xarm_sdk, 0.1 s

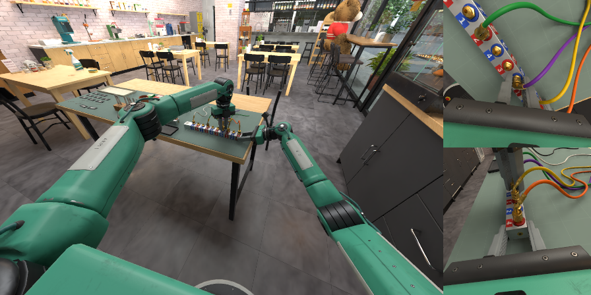R 767 90 20, 11 92 -38, 99 -13 0, 35. L 786 190 50, 0 0 -100, 65 -76 0, 18. Camera 139 23 468, 74 20 -64, 26 -97 0
right.set_servo_cartesian([767.0, 89.7, 20.3, -179.3, -67.6, 82.1])
right.set_gripper_position(269)
left.set_servo_cartesian([785.7, 189.9, 49.9, 179.9, 0.2, 40.4])
left.set_gripper_position(138)

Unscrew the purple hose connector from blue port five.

right.set_servo_cartesian([767.3, 90.0, 20.1, -179.2, -67.6, 82.1])
right.set_gripper_position(189)
left.set_servo_cartesian([785.4, 189.8, 49.8, 180.0, 0.3, 39.4])
